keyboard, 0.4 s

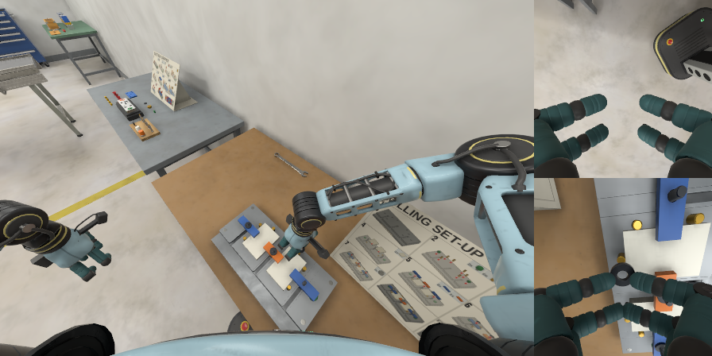R 94 576 206, 0 100 1, -78 1 -63, 12, tips 19 -14 108, 19 14 109, -19 5 108, -19 -6 108. L -449 508 142, 0 100 0, 82 1 -58, 29, tips 19 23 109, 19 -23 109, -19 -23 109, -19 23 109. Base. Head 0 50. Camera 669, 0 76 64, 100 0 0

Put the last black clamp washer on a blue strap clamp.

R> d1 s61 q3 x12
